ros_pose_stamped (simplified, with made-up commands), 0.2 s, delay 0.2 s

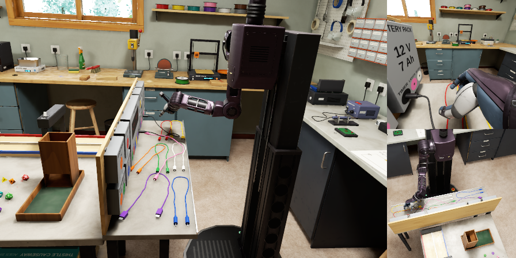R 378 -400 106, 57 -31 -76, -39 -92 8, 28, tips 13 11 105, 12 68 105, 6 36 62, -8 34 55, -18 33 50. Base. Camera 355 1063 611, -9 -92 -38, -100 8 6
pose: {position: {x: 0.3779, y: -0.3999, z: 0.1061}, orientation: {x: 0.924, y: -0.171, z: 0.326, w: 0.106}}
gripper: {position: 0.0285}
thumb: {thumb_x: 0.0125, thumb_y: 0.0110, thumb_z: 0.1047}
index: {index_x: 0.0123, index_y: 0.0676, index_z: 0.1053}
middle: {middle_x: 0.0057, middle_y: 0.0364, middle_z: 0.0622}
ring: {ring_x: -0.0084, ring_y: 0.0336, ring_z: 0.0554}
little: {little_x: -0.0180, little_y: 0.0328, little_z: 0.0498}
base: {forward: 0.0000, left: 0.0000, turn_left: 0.000}

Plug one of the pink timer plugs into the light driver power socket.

pose: {position: {x: 0.4159, y: -0.3642, z: 0.0999}, orientation: {x: 0.922, y: -0.162, z: 0.337, w: 0.105}}
gripper: {position: 0.0136}
thumb: {thumb_x: 0.0127, thumb_y: 0.0213, thumb_z: 0.1047}
index: {index_x: 0.0126, index_y: 0.0576, index_z: 0.1050}
middle: {middle_x: 0.0056, middle_y: 0.0365, middle_z: 0.0615}
ring: {ring_x: -0.0084, ring_y: 0.0336, ring_z: 0.0548}
little: {little_x: -0.0176, little_y: 0.0328, little_z: 0.0492}
